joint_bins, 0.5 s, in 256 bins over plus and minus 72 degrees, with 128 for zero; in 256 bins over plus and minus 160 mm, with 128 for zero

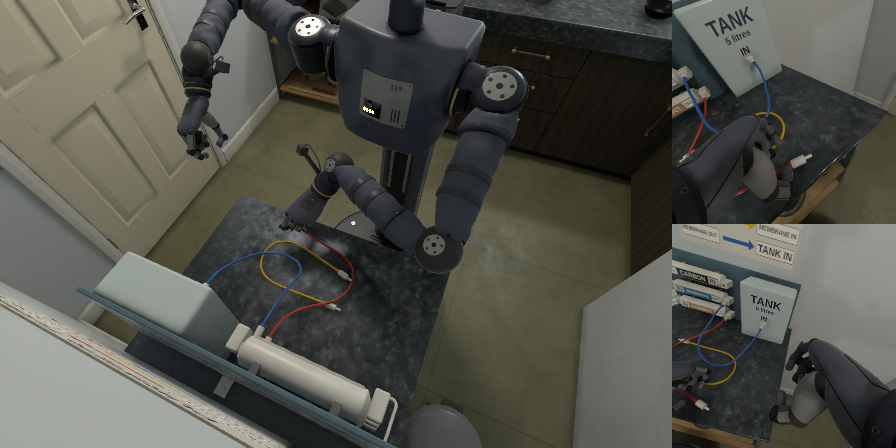R joints 76 111 -76 136 95 -39 32, 383 -331 228, 8 41 -91, 100 1 9, 20, tips 16 22 106, 17 71 108, 6 44 74, -10 40 66, -21 39 59. L joints 65 8 -102 118 21 -83 114, 354 -134 42, -5 -33 -94, -99 15 0, 20, tips 17 -22 107, 17 -71 107, 7 -44 74, -10 -40 66, -21 -39 60. Torso joints 717. Base. Camera 761 282 855, -46 -32 -83, -52 85 -4

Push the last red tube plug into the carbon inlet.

128 128 128 128 128 128 128 54 128 128 128 128 128 128 128 128 128 128 128 128 128 128 128 124 130 127 127 121 133 131 53 128 128 128 128 128 128 128 128 128 128 128 128 128 128 128 128 128 128 128
